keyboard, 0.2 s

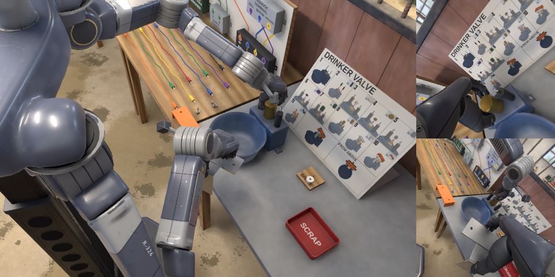R 14 746 532, 0 100 0, 52 0 85, 83, tips 16 -2 125, 24 96 126, 5 96 126, -10 43 56, -22 42 51. L 199 808 803, -6 99 13, -88 1 -48, 44, tips 15 -20 124, 25 -79 125, 6 -79 126, -10 -40 66, -21 -39 60. Base. Camera 978, 0 78 63, 100 1 0

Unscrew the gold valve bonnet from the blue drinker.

R> x15 thumb -2 0 0 L> x15 index 0 2 0 middle 0 1 0
